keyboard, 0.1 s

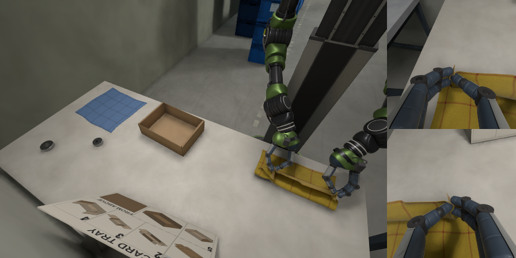R 300 615 334, -31 74 -60, -89 0 46, 0, tips 0 -7 143, 12 7 145, -12 6 145. L 488 615 239, -18 73 -66, -93 10 37, 0, tips 0 7 144, 12 -6 145, -12 -7 146. Base. Camera 693, -1 76 66, 100 2 0

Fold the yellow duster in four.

R> d1 r1 w1 L> d1 r1 w1 B -18 0 0.0
